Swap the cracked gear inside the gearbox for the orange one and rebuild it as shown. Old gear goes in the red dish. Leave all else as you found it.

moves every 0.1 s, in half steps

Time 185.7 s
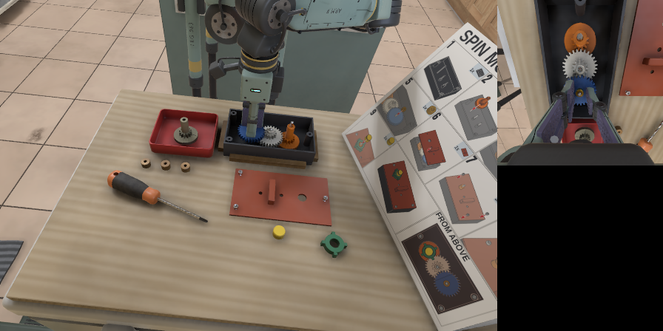C551 R510612368500600500492500400024e577571425

hold
hold
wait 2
R500482498500494500500
R501462492500482500500
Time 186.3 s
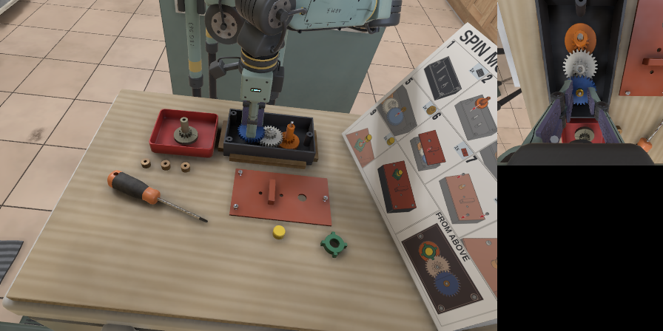C551 R510611368500600500492500400025e577570425

R508458471498456500500
R513468448500432500500
R517482431500418500500
R520494425500414500500
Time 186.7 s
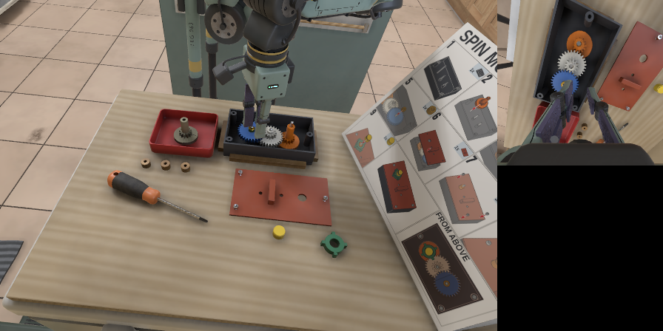C551 R512603359500600501537501407025e573561423

R522504422498414498500e478478471
R522510422498412498500e480500458
R518516427498418500500e482504460
R517520431498422500500e479496466
